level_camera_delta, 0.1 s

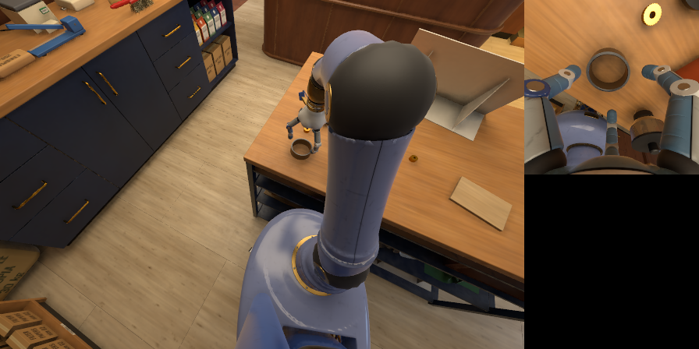R 159 548 440, 0 100 -1, 98 -1 -21, 94, tips 0 -55 146, 47 27 147, -47 28 147. Base. Head 8 62. Camera 628, 0 88 47, 100 0 0

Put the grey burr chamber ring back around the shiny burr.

R495519499500499501501t500500500i500500500m500500500 B500500500 E499500
